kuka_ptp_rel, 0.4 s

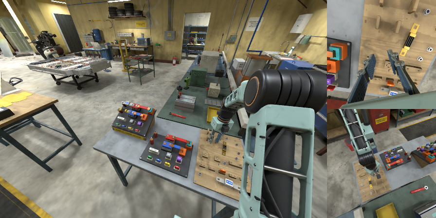R joints -8 35 -7 96 6 49 -29, 549 29 103, -1 0 -100, 47 -88 0, 36. Torso joints 399. Base. Camera 1 167 691, 75 30 -59, 37 -93 0

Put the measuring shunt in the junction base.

PTP_REL {A1 3.62, A2 7.25, A3 -6.35, A4 -7.80, A5 6.88, A6 1.36, A7 10.54}
